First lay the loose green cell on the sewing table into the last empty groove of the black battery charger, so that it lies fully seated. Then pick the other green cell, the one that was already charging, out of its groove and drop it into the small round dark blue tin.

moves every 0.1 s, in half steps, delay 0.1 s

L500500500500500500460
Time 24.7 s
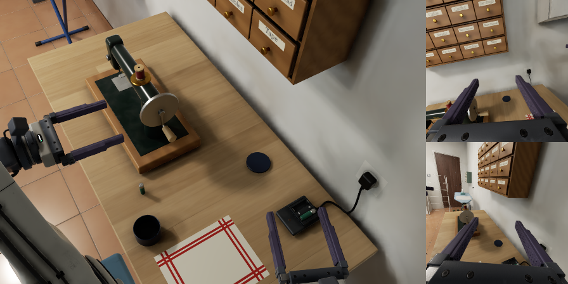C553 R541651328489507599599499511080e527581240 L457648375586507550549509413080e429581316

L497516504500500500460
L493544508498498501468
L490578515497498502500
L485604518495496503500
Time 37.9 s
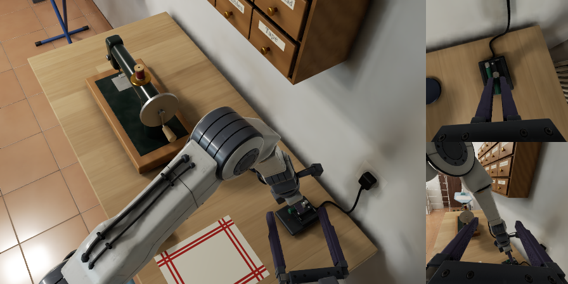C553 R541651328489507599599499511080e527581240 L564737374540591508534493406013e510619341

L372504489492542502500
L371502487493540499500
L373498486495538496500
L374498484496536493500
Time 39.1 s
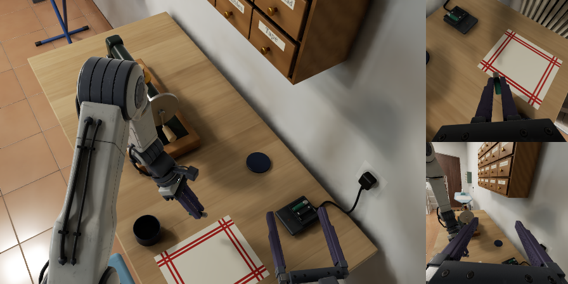C553 R541651328489507599599499511080e527581240 L499734366550584477470492405013e465610360

L379488476502528478500
L385496479501526481500
L393508482498522485500
L414520486500514491500
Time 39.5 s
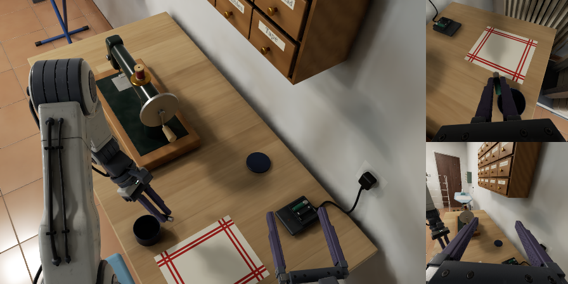C553 R541651328489507599599499511080e527581240 L478732362556577469453498412013e445613362

L438526491
L466520496
L484510500
hold
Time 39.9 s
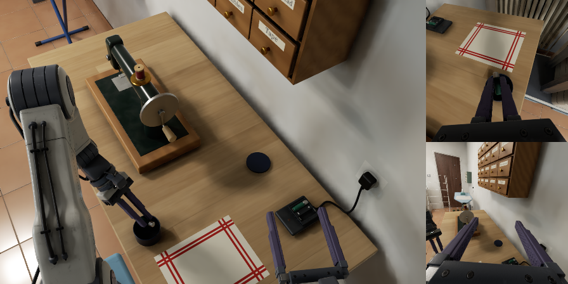C553 R541651328489507599599499511080e527581240 L465736360557574465448500415013e434618362

hold
hold
L502514499
L501530497500502500500
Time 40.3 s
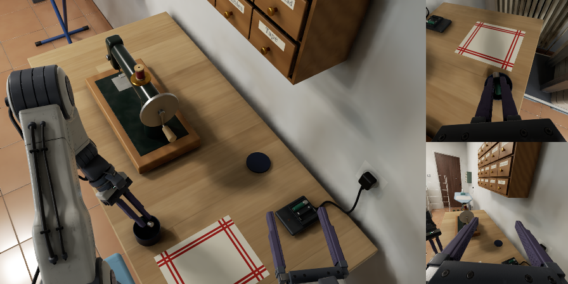C553 R541651328489507599599499511080e527581240 L464736360557574465448500415013e434618362

L501542497
L500546500
L500542500
L500538500
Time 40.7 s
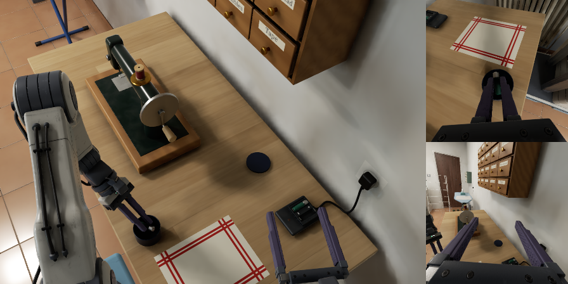C553 R541651328489507599599499511080e527581240 L465743360557574464447500415013e433624365

L500524500
hold
hold
hold
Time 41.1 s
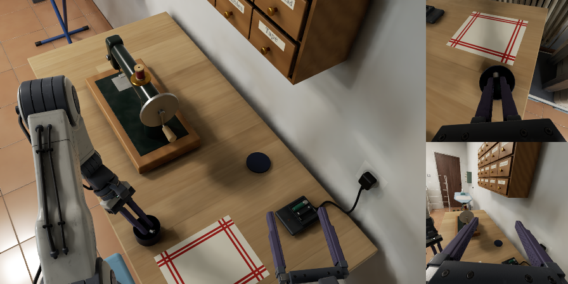C553 R541651328489507599599499511080e527581240 L465747360557574464447500415013e433628367

L500498500500500500510
L500498500500500500509
hold
hold
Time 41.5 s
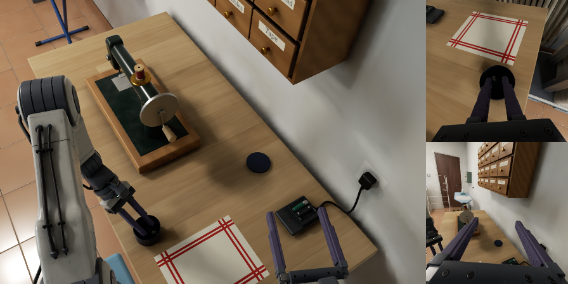C553 R541651328489507599599499511080e527581240 L465747360557574465447500415022e433628367

hold
hold
L497476502
L490448506
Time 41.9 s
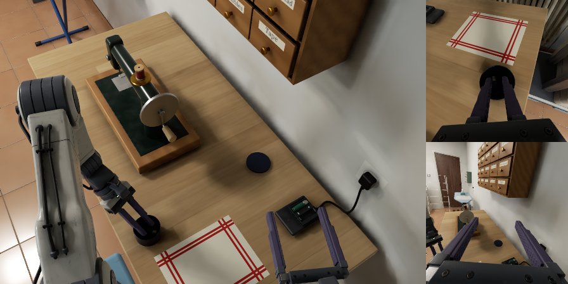C553 R541651328489507599599499511080e527581240 L465747360557574464447500415022e433628367

L477420513
L465408520
L449404531
L438410537
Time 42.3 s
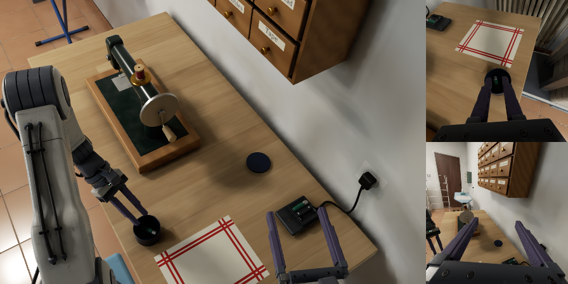C553 R541651328489507599599499511080e527581240 L460733363557574465447500415022e432618362

L440426536
L454446528
L472470516
hold
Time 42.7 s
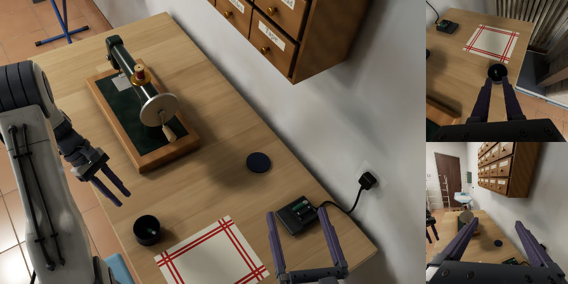C553 R541651328489507599599499511080e527581240 L451721369557574465447500415022e429611356

hold
hold
hold
hold
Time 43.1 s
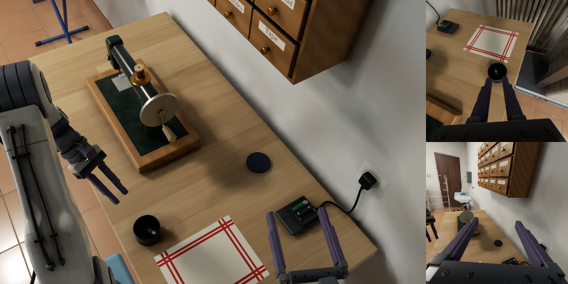C553 R541651328489507599599499511080e527581240 L450720369557574464447500415022e428610356

hold
hold
hold
hold
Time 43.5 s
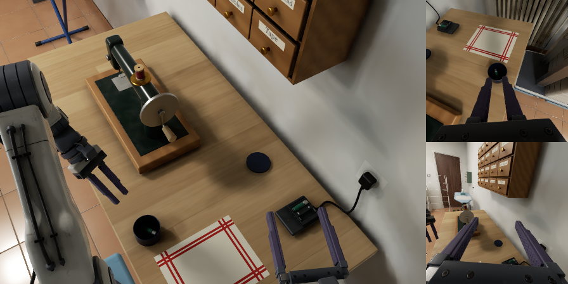C553 R541651328489507599599499511080e527581240 L450720369557574464447500415022e428610356

hold
hold
hold
hold
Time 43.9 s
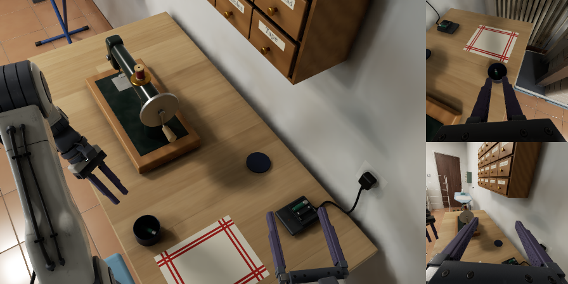C553 R541651328489507599599499511080e527581240 L450720369557574464447500415022e428610356

hold
hold
hold
hold
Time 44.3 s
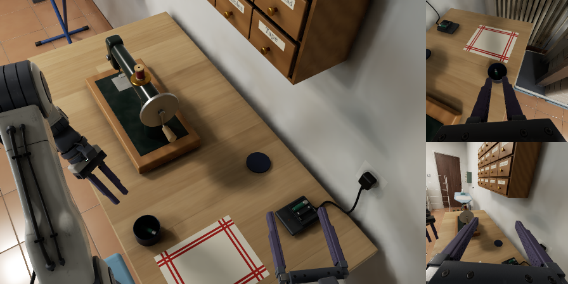C553 R541651328489507599599499511080e527581240 L450720369557574464447500415022e428610356

done
